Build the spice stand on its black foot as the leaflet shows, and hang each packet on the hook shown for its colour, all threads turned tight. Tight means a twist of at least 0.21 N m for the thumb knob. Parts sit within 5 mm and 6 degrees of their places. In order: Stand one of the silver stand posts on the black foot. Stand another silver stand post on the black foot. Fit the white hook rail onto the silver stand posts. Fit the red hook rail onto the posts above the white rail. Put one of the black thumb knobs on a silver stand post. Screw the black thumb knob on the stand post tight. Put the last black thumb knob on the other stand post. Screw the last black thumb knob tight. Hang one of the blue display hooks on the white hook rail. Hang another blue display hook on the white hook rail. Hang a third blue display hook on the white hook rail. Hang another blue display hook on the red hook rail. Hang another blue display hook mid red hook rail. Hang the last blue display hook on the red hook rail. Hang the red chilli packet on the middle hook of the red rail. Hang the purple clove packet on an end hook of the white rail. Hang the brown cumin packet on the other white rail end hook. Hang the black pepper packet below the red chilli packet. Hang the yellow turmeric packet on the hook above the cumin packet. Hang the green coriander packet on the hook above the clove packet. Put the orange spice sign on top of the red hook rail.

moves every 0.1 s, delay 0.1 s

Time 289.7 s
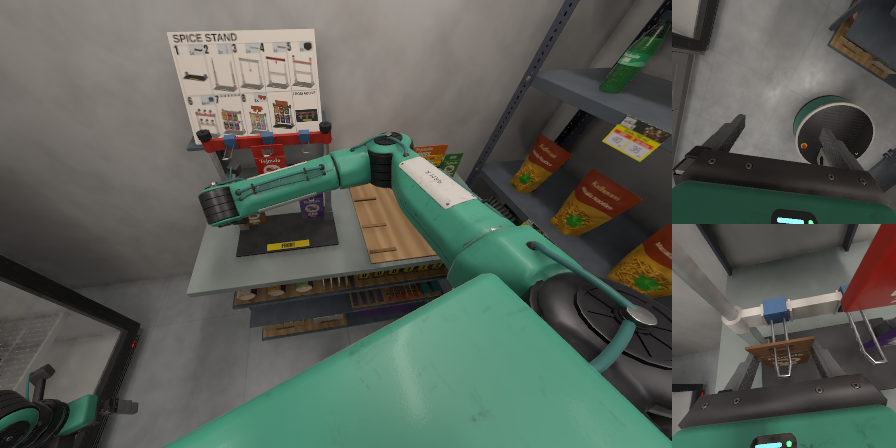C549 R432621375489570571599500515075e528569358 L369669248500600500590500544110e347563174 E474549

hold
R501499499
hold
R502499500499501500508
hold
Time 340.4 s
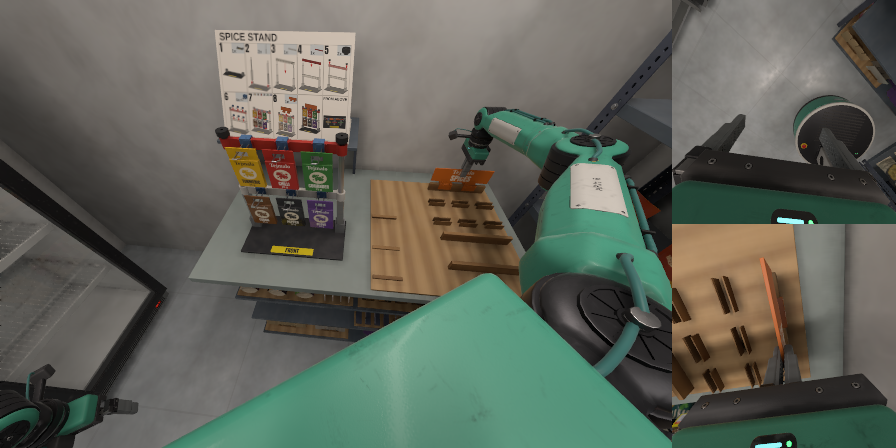C549 R622633433501600500510500600003e615561341 L368669248500600499590500544110e347564173 E474549

R500474498
R498471497
R493464493
R486459488e512483490
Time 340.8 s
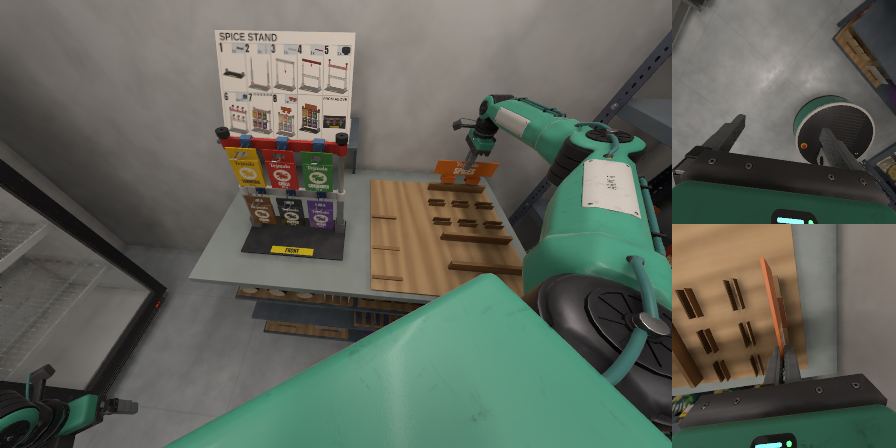C549 R622624432501600500510500600003e616559340 L368669248500600499590500544110e347564173 E474549

R472461484
R460468480
R454473479
R453473479
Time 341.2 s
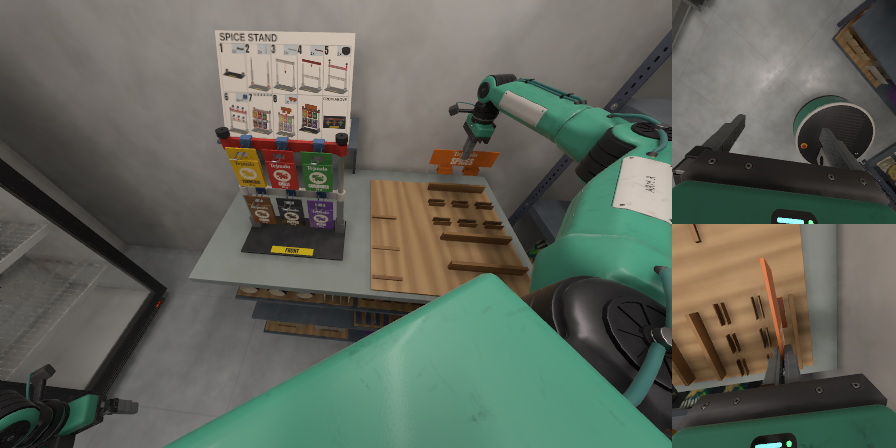C549 R609609426501600501510499600003e623553334 L368669248500600499590500544110e347564174 E474549

R453473479
R453473478e500493500
R454473479e497491503
R453473479e496491503
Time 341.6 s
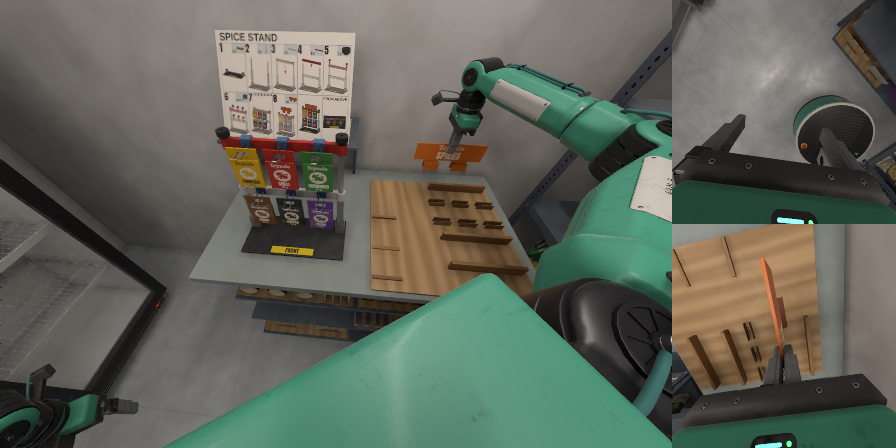C549 R588597417501600501510499600003e625550331 L368669248500600499590500544110e347564174 E474549

R453473479
R453473479
R454473479
R454473479
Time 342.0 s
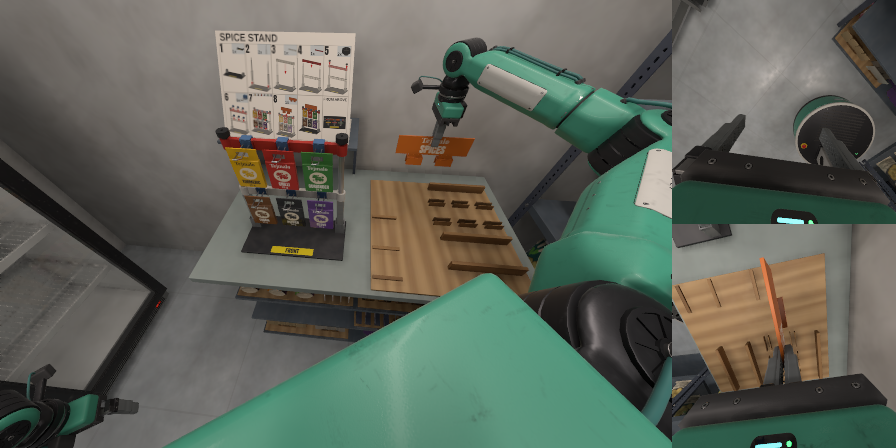C549 R569586409501600501510499600003e623547334 L368669248500600499590500544110e347564174 E474549

R453473481
R452474482499500500500e479485516
R452475484e476483517
R451475486e474483517
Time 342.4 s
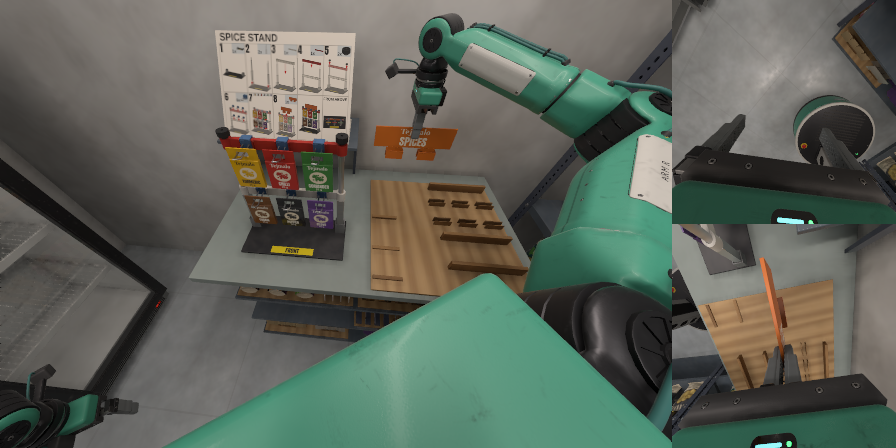C549 R551577402501600500510500599003e618544338 L368669248500600499590500544110e347564174 E474549

R450476487
R450477489
R449479492
R448480493
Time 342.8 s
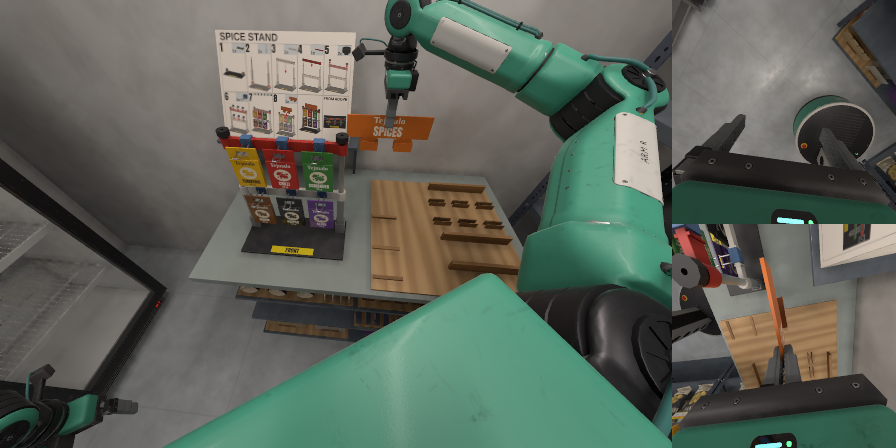C549 R527566397501600500510500599003e602535347 L368669248500600499590500544110e347564173 E474549

R448480495e458483517
R448480496e456482515
R448481497e454483513
R447482498e452486511
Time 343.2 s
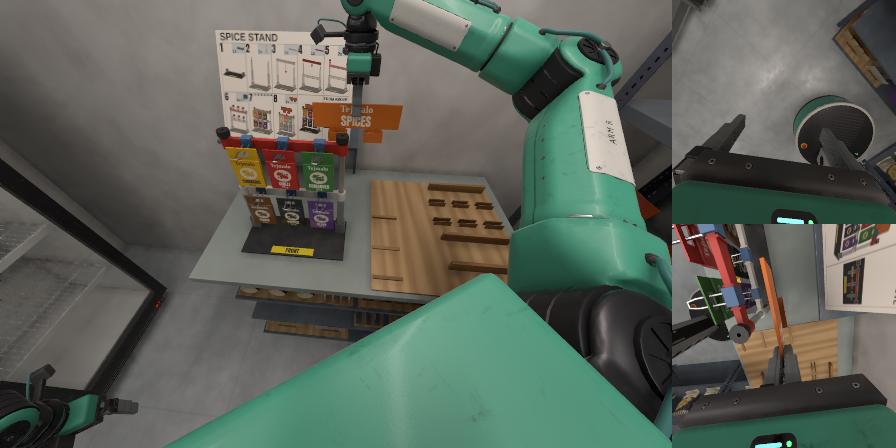C549 R505559396501600500510500600003e585529353 L369669248500600500590500544110e347564173 E474549

R447482499e449486509
R447482498e447487507
R449482498501500501500e448487504
R451483497e450489501
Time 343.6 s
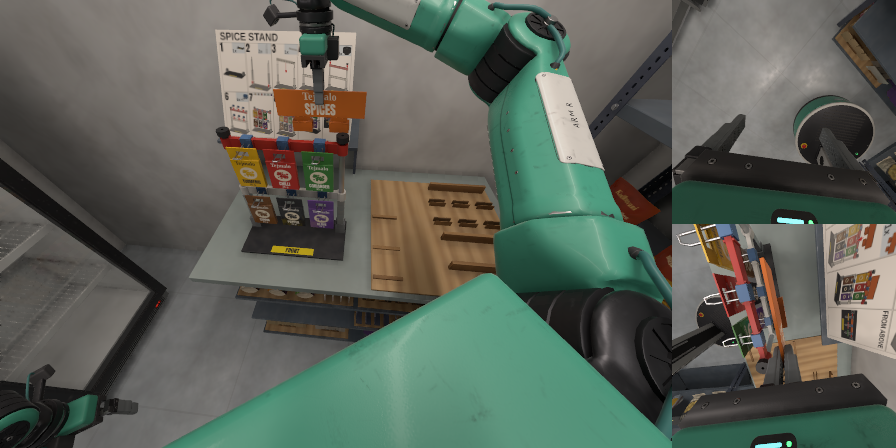C549 R485552395501600500510500600003e569524355 L369669248500600499590500544110e347564173 E474549

R460487493e459492499
R469493488e471495498
R479499483
R486503480
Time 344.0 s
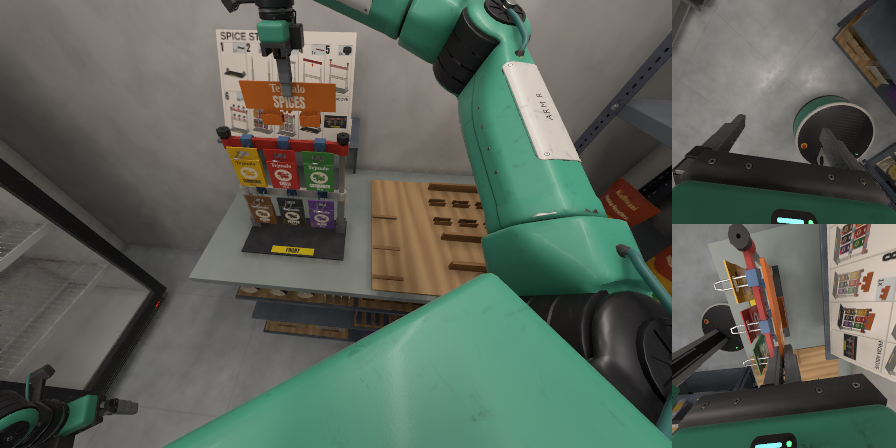C549 R469548392500600501510499600003e553520355 L369669248500600500590500544110e348564173 E474549

R490505480
R492504483
R496502489
hold
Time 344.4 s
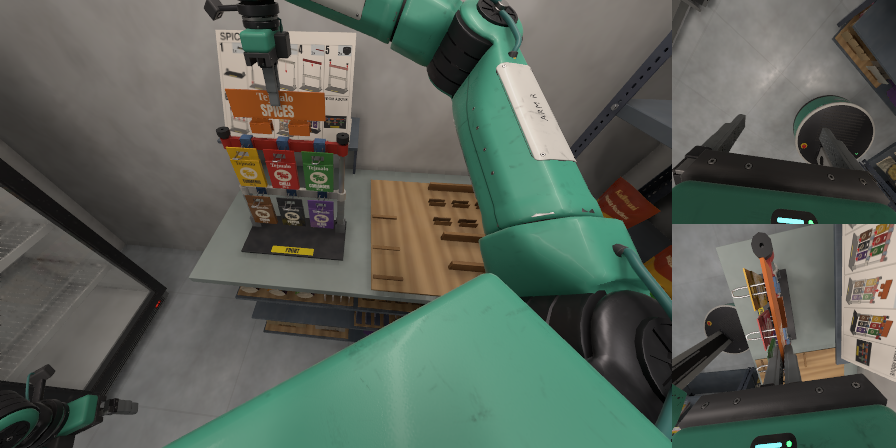C549 R464550384500600501510499600003e550520355 L369669248500600500590500544110e347564173 E474549

hold
hold
hold
hold
R503499500
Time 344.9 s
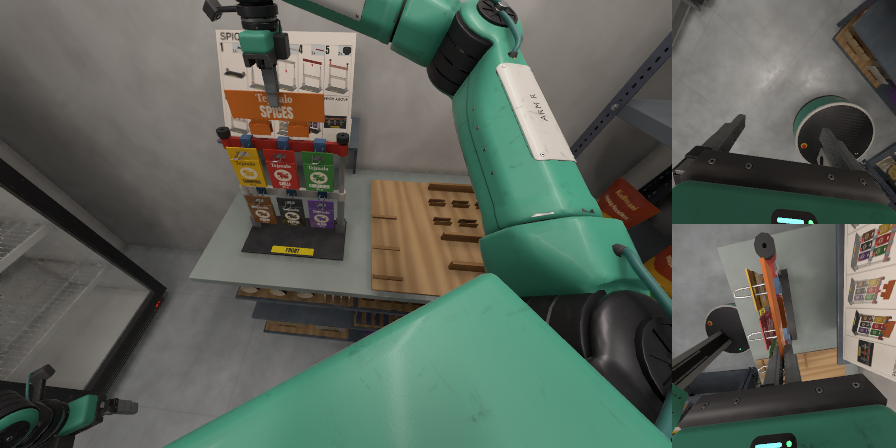C549 R464550384500600501510499600003e550520355 L369669248500600500590500544110e347564173 E474549

hold
hold
hold
hold
R502501499
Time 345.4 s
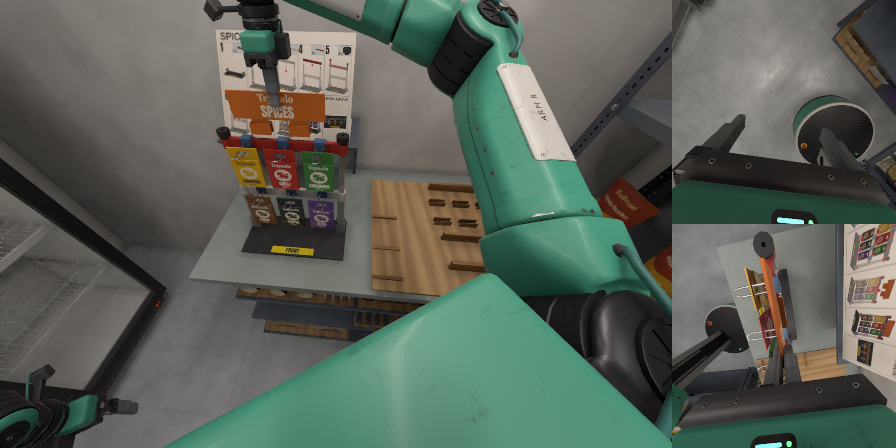C549 R464550384500600501510499600003e551520355 L369669248500600500590500544110e347564173 E474549

R502503498
R502504498
R502504498
R502504498
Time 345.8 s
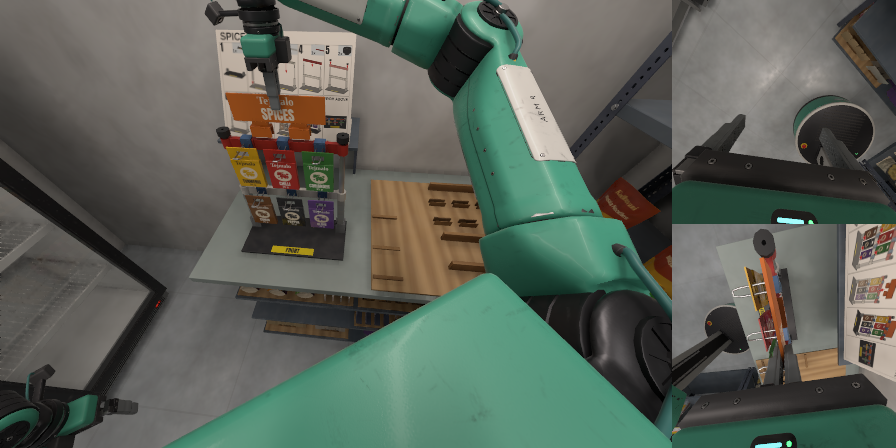C549 R465552384500600501510499600003e551521356 L369669248500600500590500544110e347564173 E474549

R503505498
R503505499500500499500
R502505499
R501504499
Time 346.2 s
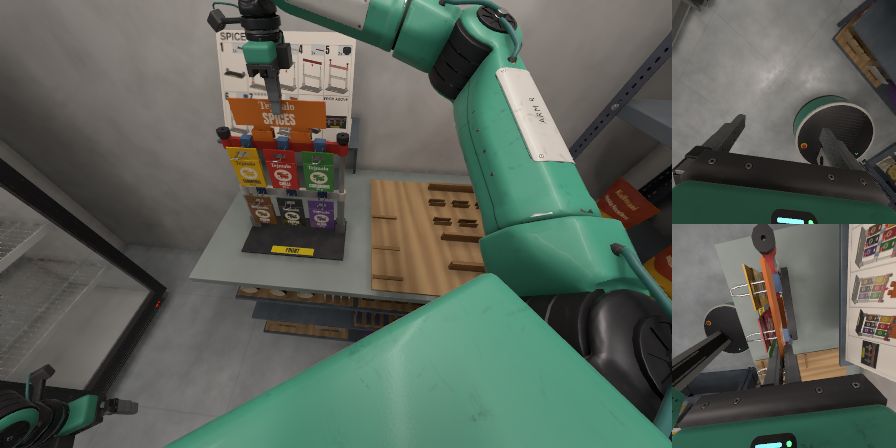C549 R465554384501600501510499600003e551522356 L369669248500600500590500544110e347564173 E474549

R501504499
R502504499
R502504499
R502504500e500500500
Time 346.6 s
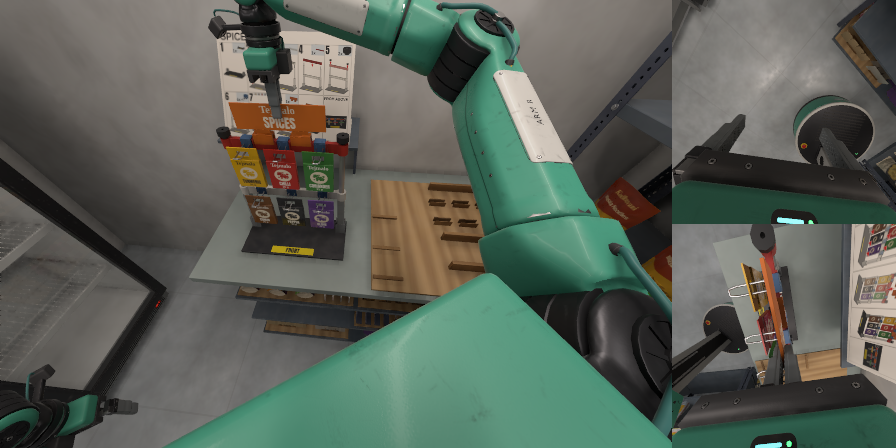C549 R465556384501600501510499600003e552523357 L369669248500600500590500544110e347564173 E474549

R502504500
R502504499
R502505499
R502504499
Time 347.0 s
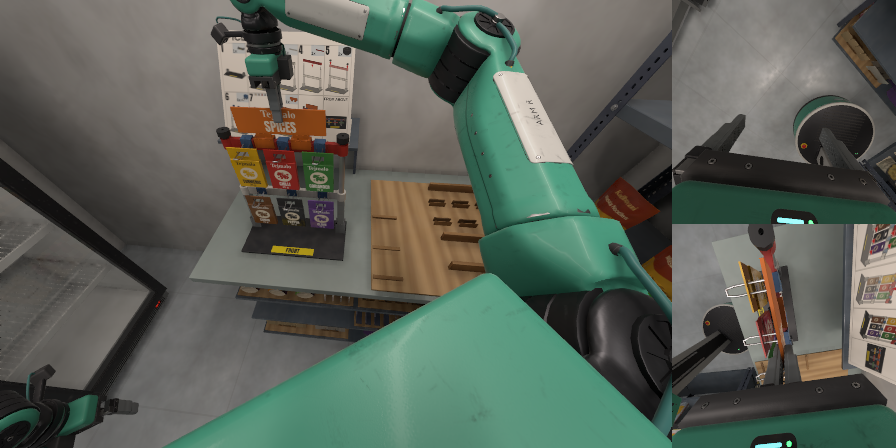C549 R465559384501600501510499600003e552524357 L369669248500600500590500544110e347564173 E474549

R502504499
R502503499
hold
hold
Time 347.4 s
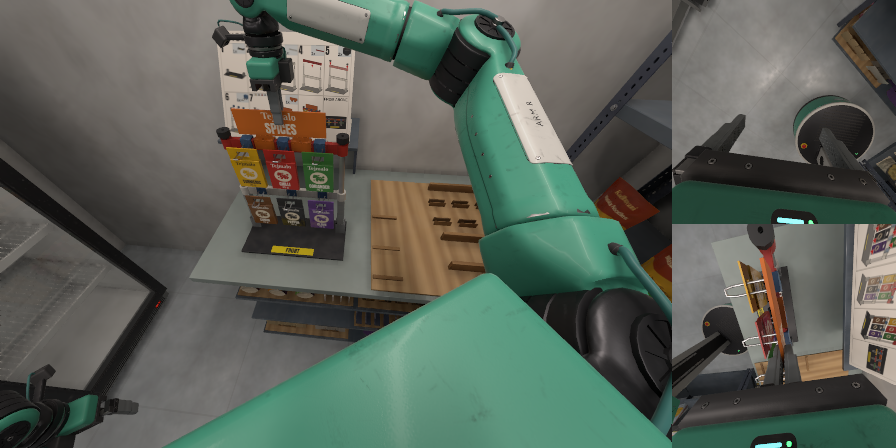C549 R465560384500600501510499599003e553524357 L369669249500600500590500544110e347564174 E474549

R502499500500500500500
hold
hold
hold
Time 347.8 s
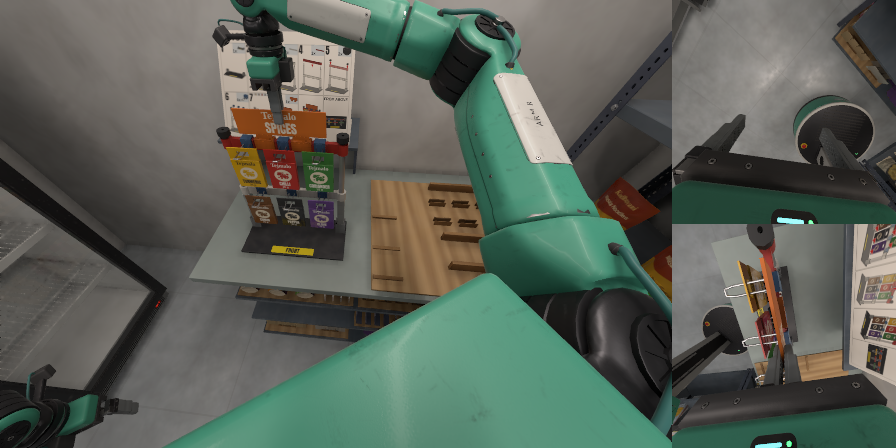C549 R465560384500600501510499599003e553524357 L369669248500600500590500544110e347564173 E474549

R501499499500500500537
hold
hold
R502500499
hold
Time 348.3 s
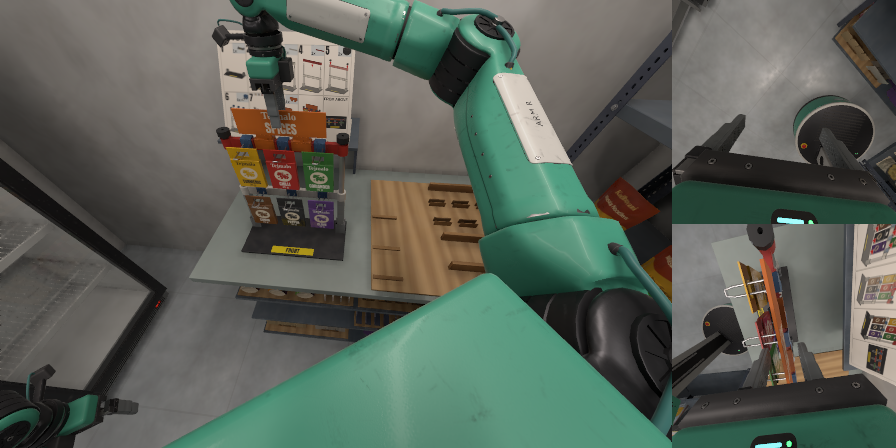C549 R465560384500600501510499599040e553524357 L369669248500600500590500544110e347564173 E474549

R502495499
R502489499
R507479498
R515470496
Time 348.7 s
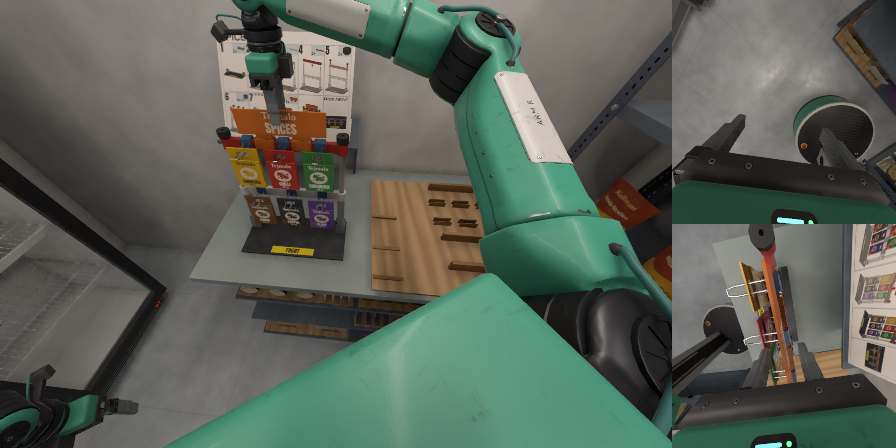C549 R465556383500600501510499599040e553523356 L369669248500600500590500544110e348564173 E474549

R529472492e521487495
R543483488e537484492
R552492487e548489491
R554494487e548497491
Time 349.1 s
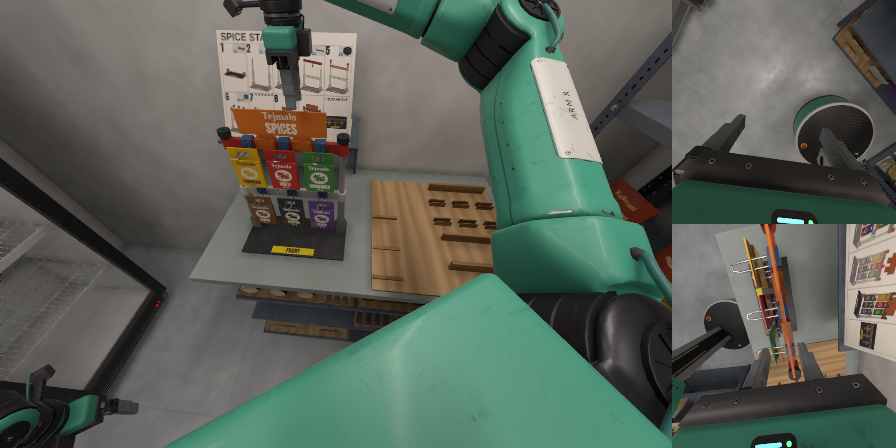C549 R481548380500600501510499599040e568517353 L369669248500600500590500544110e347564174 E474549

R553495486e546503491
R552495486e546499486
R549494487e544496483
R547494487e539500484
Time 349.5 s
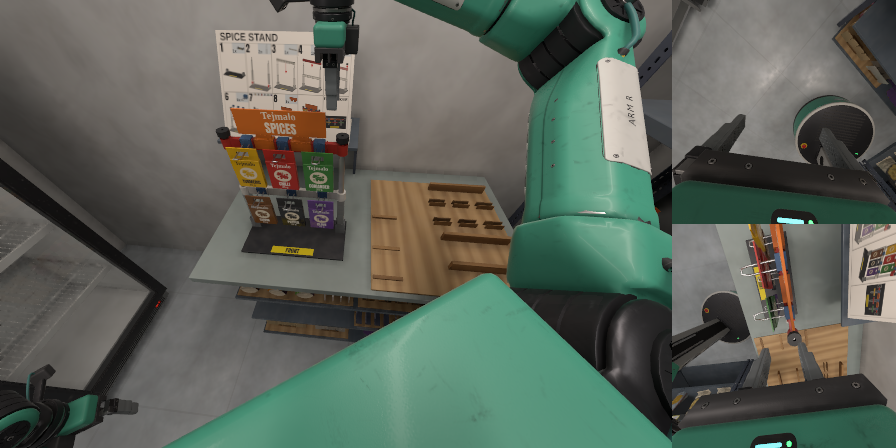C549 R499546375500600501510499599040e583517349 L369669248500600499590500544110e347564173 E474549

R538496489
R528497493
R515498496
R506498498
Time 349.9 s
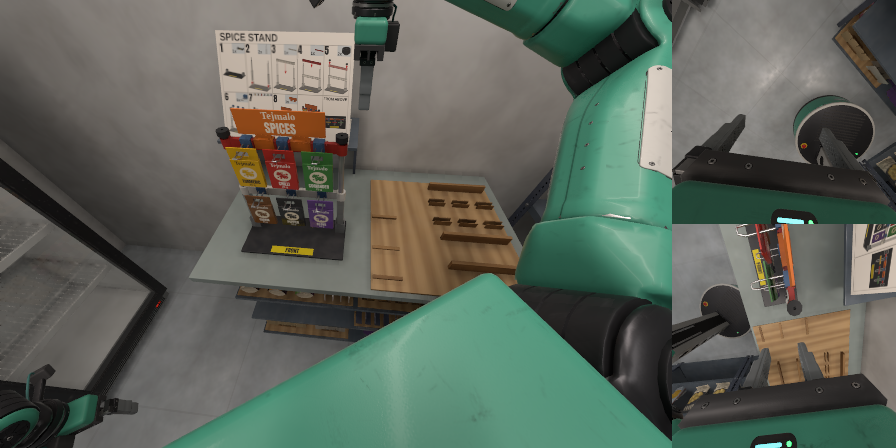C549 R513544372500600501510499599040e598519344 L368669249500600500590500544110e347564174 E474549

hold
hold
hold
hold
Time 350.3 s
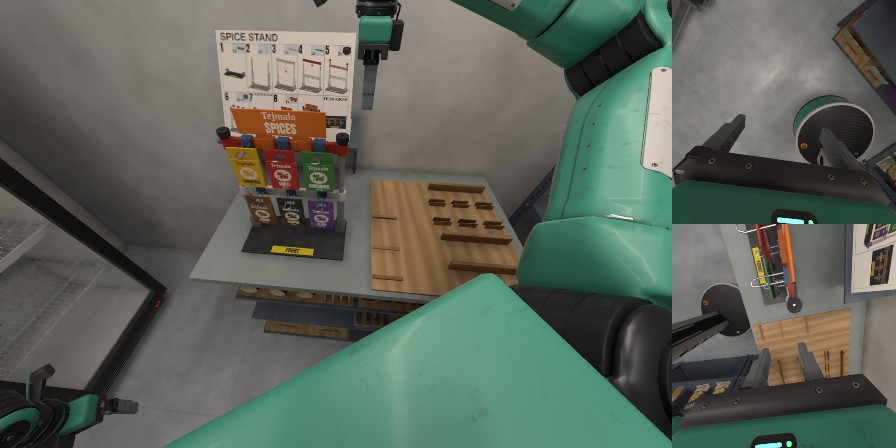C549 R514544371500600501510499599040e598519344 L369669249500600500590500544110e347564174 E474549

R501500499
hold
hold
hold
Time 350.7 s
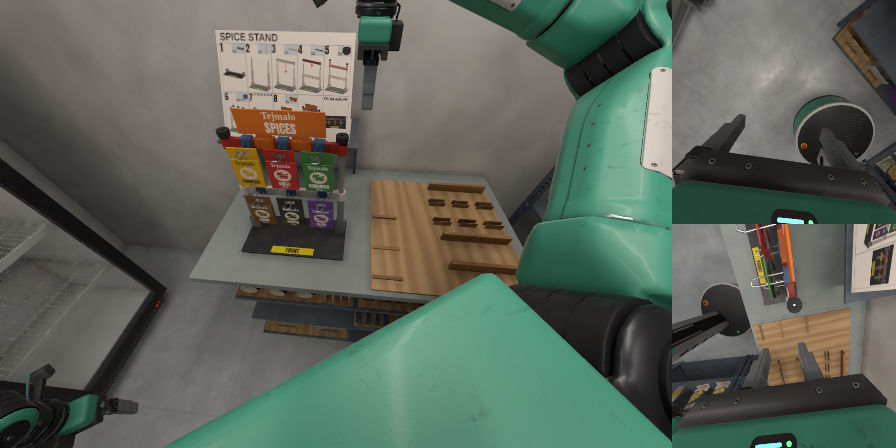C549 R513544371500600501510499599040e598519344 L369669248500600500590500544110e347564174 E474549

hold
hold
hold
hold
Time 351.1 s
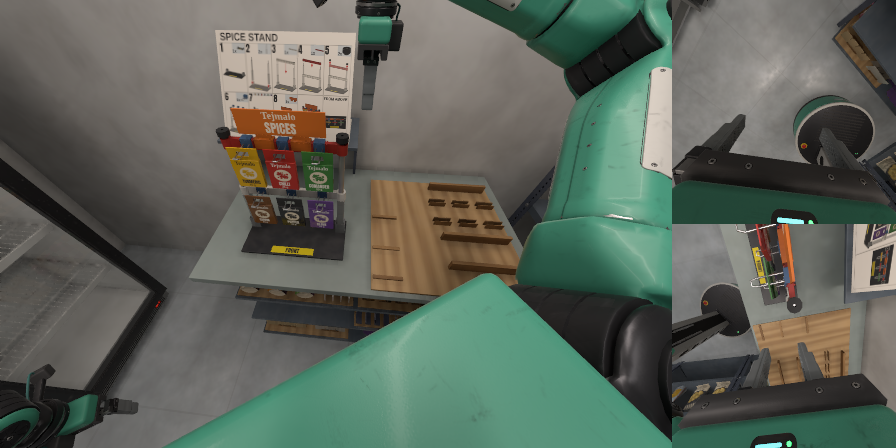C549 R513544371500600501510499599040e598519344 L369669248500600500590500544110e347564174 E474549

done
